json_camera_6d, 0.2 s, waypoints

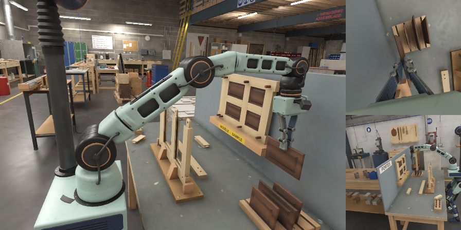R 422 110 732, 5 97 24, -96 11 -27, 7. Base. Camera 564, 4 -95 -30
{"arm": {"position": [0.422, 0.110, 0.732], "rotation": [0.286, 0.220, -0.933, -0.957, 0.115, -0.267], "gripper": 0.007}, "base": [0.000, 0.000, 0.000]}

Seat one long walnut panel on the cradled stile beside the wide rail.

{"arm": {"position": [0.393, 0.071, 0.765], "rotation": [0.276, 0.230, -0.933, -0.959, 0.134, -0.251], "gripper": 0.000}, "base": [0.000, 0.000, 0.000]}
